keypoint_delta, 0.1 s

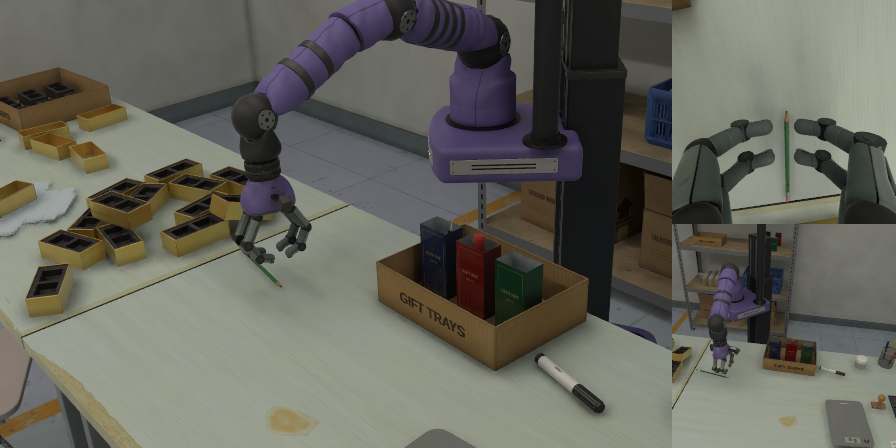R -158 710 1347, 4 100 -7, -88 0 -48, 20, tips 18 -18 131, 18 18 131, -18 18 131, -18 -18 131. Camera 763, -3 44 90, 100 8 0

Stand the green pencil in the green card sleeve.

R508519481492500516492500516t500500500i500500500m500500500r500500500
